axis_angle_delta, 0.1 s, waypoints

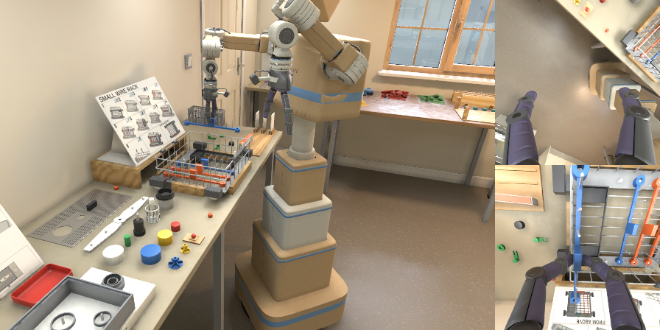R 375 -198 205, -1 0 -100, 64 77 -1, 5, tips 0 -11 145, 0 11 146. L 370 422 396, 0 0 -100, 0 -100 0, 126, tips 0 75 146, 0 -74 147. Base. Camera 837 1294 725, -36 -83 -43, -92 38 3

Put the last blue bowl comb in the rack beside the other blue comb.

right position: 2.7 7.0 1.9; rotation: 0.40 -0.89 -0.24 0.9; gripper: 0.0; thumb: 0.0 2.5 -1.4; index: 0.0 -3.6 -2.3
left position: 0.0 0.0 0.0; rotation: -0.88 -0.47 0.11 0.1
base: 0.0 0.0 0.0
